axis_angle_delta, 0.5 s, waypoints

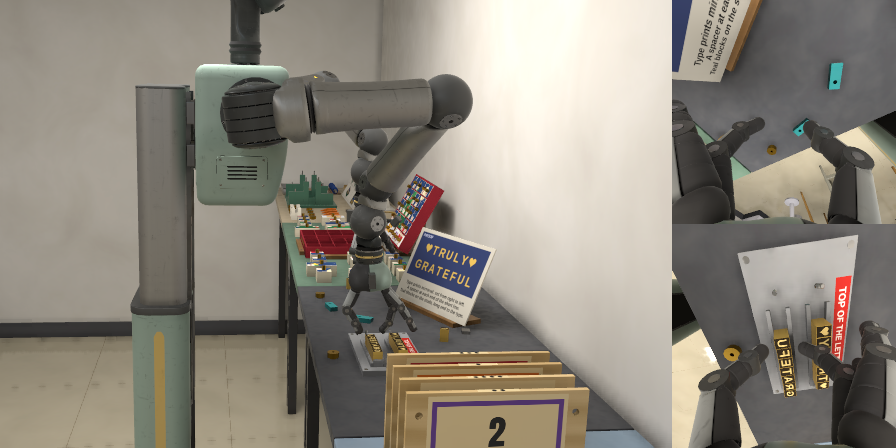R 327 -28 63, 6 1 -100, 100 -6 6, 34, tips 0 -27 145, 23 88 140, 0 24 147, -23 88 140. L 362 298 127, 3 4 -100, -62 -79 -5, 44, tips 0 32 145, 23 -103 129, 0 -30 147, -23 -102 129. Base. Camera 52 -1687 611, 11 98 -19, 99 -11 2

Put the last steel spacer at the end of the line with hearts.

right position: 1.9 -0.4 1.0; rotation: 0.01 0.01 -1.00 49.2; gripper: 3.7; thumb: 0.0 -0.1 0.0; index: 0.0 1.4 -1.0; middle: 0.0 0.2 0.0; ring: 0.0 1.0 -0.8
left position: 0.0 0.0 0.0; gripper: 4.5; thumb: 0.0 0.0 0.0; index: 0.0 0.1 0.0; middle: 0.0 0.0 0.0; ring: 0.0 0.0 0.0
base: 0.0 0.0 0.0
